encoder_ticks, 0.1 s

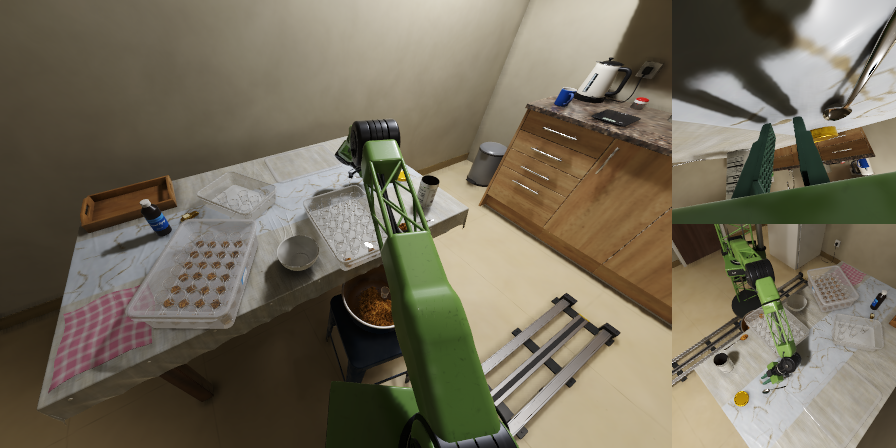R joints -13 69 59 -49 67 -59, 1111 65 10, 10 -69 -72, 99 14 0, 24. Torso joints 587. Base. Camera 22 201 762, 71 5 -70, 8 -100 0
1903,2828,2718,1490,2811,1373,24,587,0,0,2048

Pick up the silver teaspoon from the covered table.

1900,2821,2702,1499,2827,1356,29,587,0,0,2048
